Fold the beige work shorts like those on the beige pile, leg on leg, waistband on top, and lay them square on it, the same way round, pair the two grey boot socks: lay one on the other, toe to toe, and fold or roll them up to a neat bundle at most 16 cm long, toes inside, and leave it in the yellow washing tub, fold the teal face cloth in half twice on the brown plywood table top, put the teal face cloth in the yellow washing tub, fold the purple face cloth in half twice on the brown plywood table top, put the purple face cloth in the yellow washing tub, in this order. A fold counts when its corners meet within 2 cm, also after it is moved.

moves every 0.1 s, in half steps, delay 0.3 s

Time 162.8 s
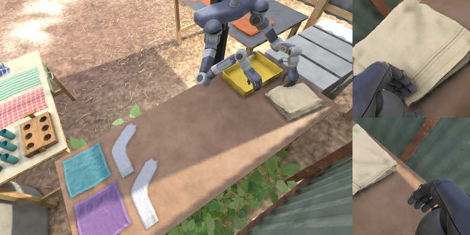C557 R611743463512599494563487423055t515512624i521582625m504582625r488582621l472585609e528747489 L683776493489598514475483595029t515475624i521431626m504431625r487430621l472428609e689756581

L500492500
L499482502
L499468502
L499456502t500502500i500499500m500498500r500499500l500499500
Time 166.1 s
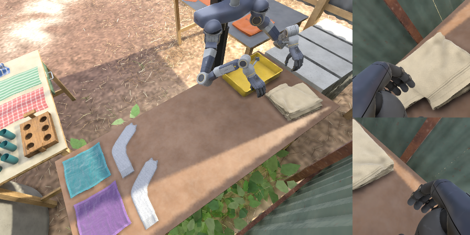C557 R614747450510599498567491426052t515513624i521580625m504580626r488581621l473583609e531744486 L680745497499599489464510593052t515487624i521419626m504419625r487419622l473417609e694749577

R511510453502496501500 L468512427500490503500
R513510454502496501500 L469514428503488502500i500501500m500501500
R513510454503496502500r500499500l500499500 L469512428502488504500m500501500r500501500l500501500e477472442
R511510453503496502500t500501500i500499500 L469512428500490503500t500495500i500503500m500501500e474472445
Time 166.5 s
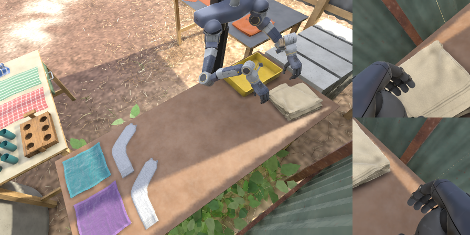C557 R617749440508600500570495428051t515514624i521580625m504580626r488580621l473582609e533741484 L674747483497600491458507590051t515486624i521420626m504420625r487420622l473418609e691746567

R513508454502496501500 L469512428500490503500t500499500i500501500e469472446
R512508459502496501500m500499500 L472510435500490503500
R511506466502496501500 L476508446500492503500
R507504478 L484506465
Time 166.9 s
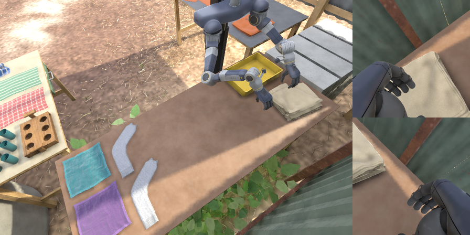C557 R620751429506600504572498431050t515514624i521579625m504579626r488579622l473581609e538737481 L667750466495600493450504587048t515485624i521421626m504421625r487420622l473419609e686740554

R504502488 L490502480500498500500
R502498497 L496500492500498500500
R500498500500500500500
hold
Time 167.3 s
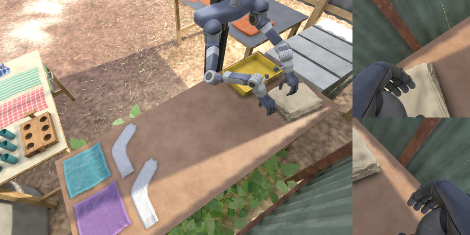C557 R622753421505600505574500433049t515515624i521579625m504579626r488579622l473581609e542733479 L662753453494600494446501584048t515484624i521422626m504421625r487421622l473419609e678735544

R500498503
hold
hold
L502500504
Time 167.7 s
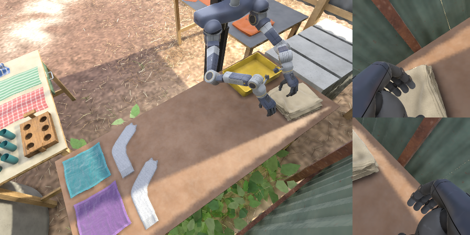C557 R622753420505600505574500433049t515515624i521579625m504578626r488579622l473581609e543733478 L661753452494600494445501583048t515485624i521422626m504421625r487421622l473419609e678735544

R502496504
L502498504
R500498503
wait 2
B500499500
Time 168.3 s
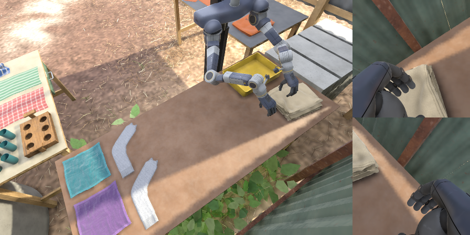C557 R622753421505600505574500433049t515515624i521579625m504578626r488579622l473581609e543733478 L662753453494600494445501583048t515485624i521422626m504421625r487421622l473419609e678735544

B499496501
B498492501
B497488501
B496484502
B495480503
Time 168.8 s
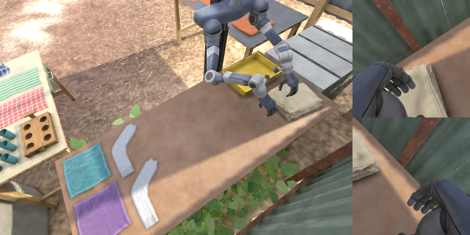C557 R622753420505600505574500433049t515515624i521579625m504578626r488579622l473581609e542733478 L661753453494600494445501583048t515485624i521422626m504421625r487421622l473419609e678735544

B494476503
B493472504
B492469504
B491465505
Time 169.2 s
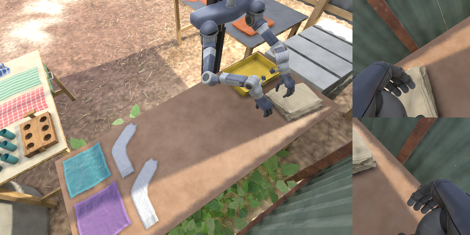C557 R615753418505600505574500433049t515515624i521579625m504578626r488579622l473581609e536733476 L654753451494600494444501583048t515485624i521422626m504421625r487421622l473419609e671735543

B490461505
B489458506
B489455506
B488452506
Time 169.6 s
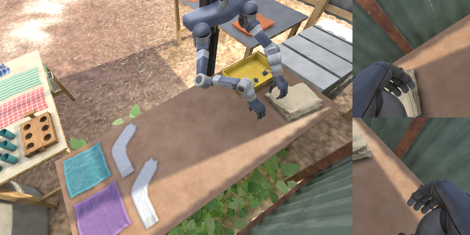C557 R604753415505600505575500434049t515515624i521579625m504578626r488579622l473581609e524733472 L642753448494600494443501582048t515485624i521422626m504421625r487421622l473419609e659735540

L499500502 B487449506
B486446507
B486443508
B485440508
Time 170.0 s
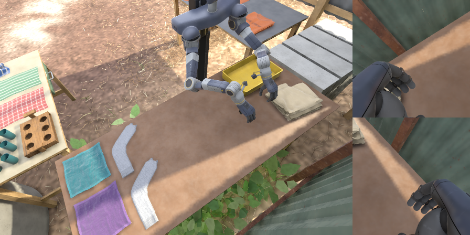C557 R587753410505600505577500436049t515515624i521579625m504578626r488579622l473581609e507733465 L625753443494600494442501581048t515485624i521422626m504421625r487421622l473419609e640735536

B485438508
B484437508
B484435509
B483433509
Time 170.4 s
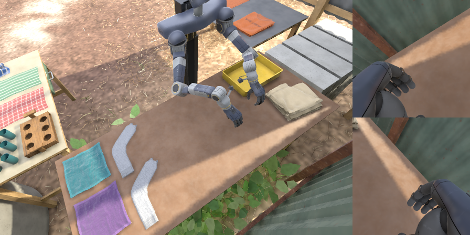C557 R563753402505600506578500438049t515515624i521579625m504578626r488579622l473581609e479733454 L600753437494600494440501580048t515485624i521422626m504421625r487421622l473419609e610735529

B483431509
B483430509
B483429509
B482429509
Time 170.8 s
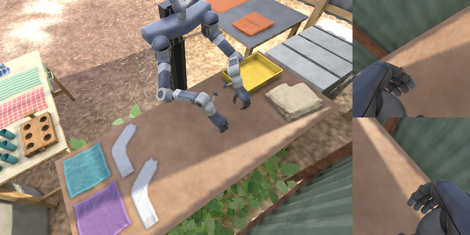C557 R542753394505600506580500440049t515515624i521579625m504578626r488579622l473581609e461733446 L578753430494600494438501578048t515485624i521422626m504421625r487421622l473419609e590735524

B482428510
B482428510
B482428510
B482428509
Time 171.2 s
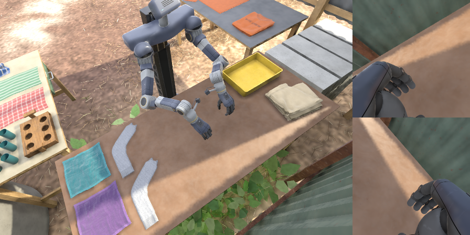C557 R513753383505600506582500442049t515515624i521579625m504578626r488579622l473581609e427733430 L548753419495600494435501576048t515485624i521422626m504421625r487421622l473419609e554735512

B483428509
B483428509
B483429510
B483431510
